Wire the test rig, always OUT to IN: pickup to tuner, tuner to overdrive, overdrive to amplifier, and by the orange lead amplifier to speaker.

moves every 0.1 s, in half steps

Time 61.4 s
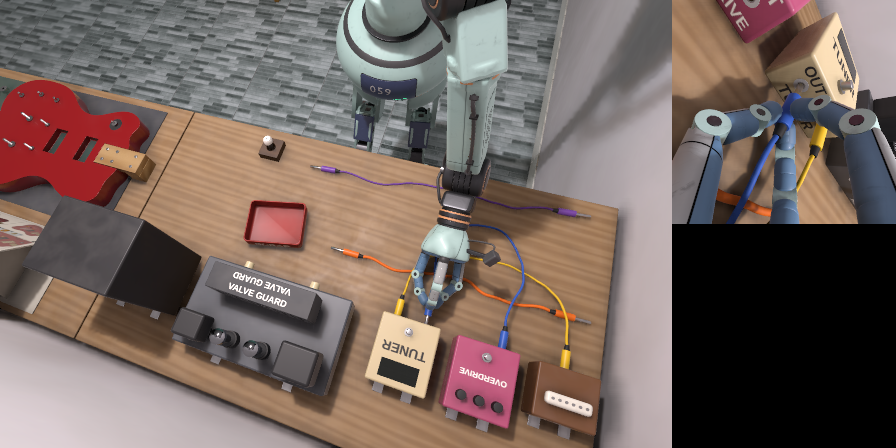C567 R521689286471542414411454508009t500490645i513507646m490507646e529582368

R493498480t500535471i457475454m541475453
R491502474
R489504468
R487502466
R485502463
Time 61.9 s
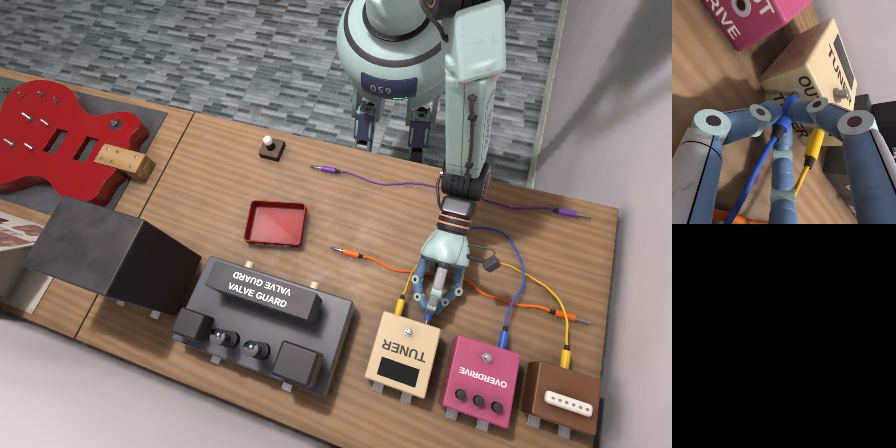C567 R521688283471542414411454508008t500489645i509507644m487504646e528582368

R484504459i460476456
hold
R490504479i462476458
hold
hold
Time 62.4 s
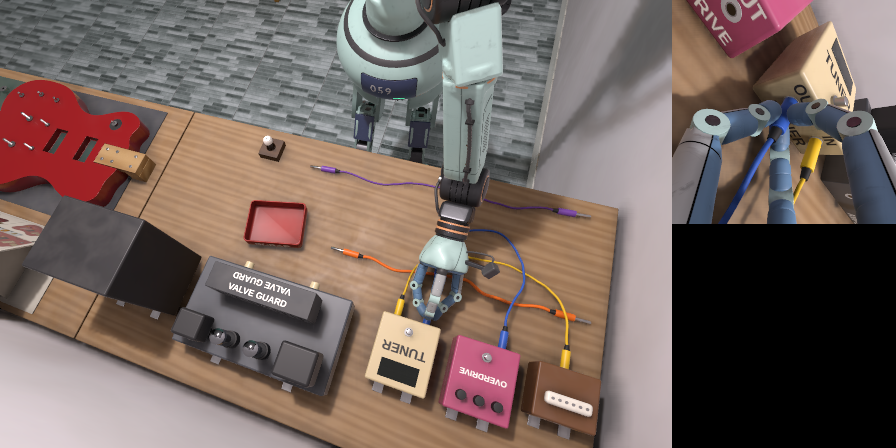C567 R520688280471542414411454508008t500489645i508507644m486503646e527583367

R494504492
R497504503
R497504503
Rt500529480i468480470m537482468
Rt500511495i487492492m515492492
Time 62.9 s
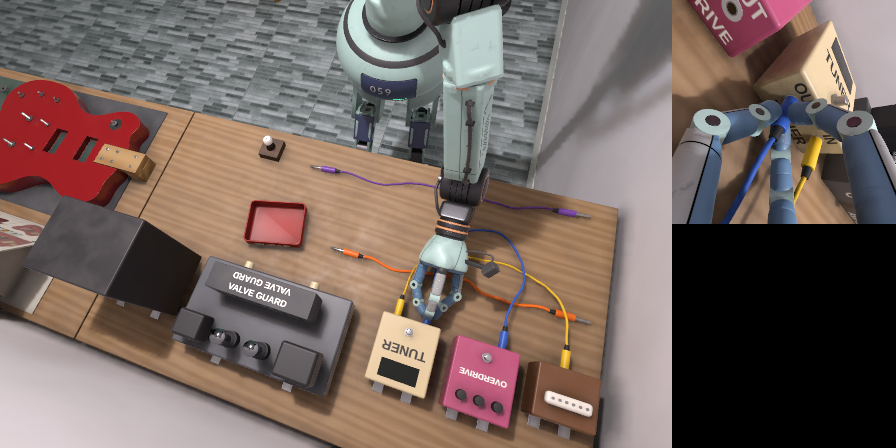C567 R520689280471541414411455508008t500489646i509507645m487504646e528583367

Rt500499500i501500500m499500500
Rt500497500i502502500m497501500
Rt500496499i504503500m496502499
Rt500493500i508504501m494505500
Rt500492500i509504501m496505500
